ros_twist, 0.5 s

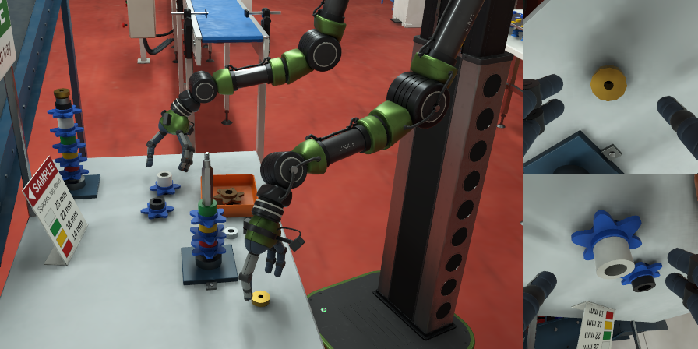R 619 -295 73, 39 42 -82, -60 79 12, 94, tips 0 -56 145, 12 55 146, -12 55 147. L 625 263 60, 0 0 -100, 87 50 0, 80, tips 0 49 145, 12 -48 147, -12 -48 147. Base. Camera 1108 1103 809, -44 -77 -46, -88 48 3

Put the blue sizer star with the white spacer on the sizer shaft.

right_twist: {linear: {x: 0.001, y: 0.002, z: -0.002}, angular: {x: 0.00, y: 0.00, z: 0.00}}
right_gripper: {position: 0.095}
right_thumb: {thumb_x: 0.000, thumb_y: 0.000, thumb_z: 0.000}
right_index: {index_x: 0.000, index_y: 0.000, index_z: 0.000}
right_middle: {middle_x: 0.000, middle_y: 0.000, middle_z: 0.000}
left_twist: {linear: {x: 0.000, y: 0.000, z: 0.000}, angular: {x: 0.00, y: 0.00, z: 0.00}}
left_gripper: {position: 0.080}
left_thumb: {thumb_x: 0.000, thumb_y: 0.000, thumb_z: 0.000}
left_index: {index_x: 0.000, index_y: 0.000, index_z: 0.000}
left_middle: {middle_x: 0.000, middle_y: 0.000, middle_z: 0.000}
cmd_vel: {linear: {x: 0.000, y: 0.000}, angular: {z: 0.000}}
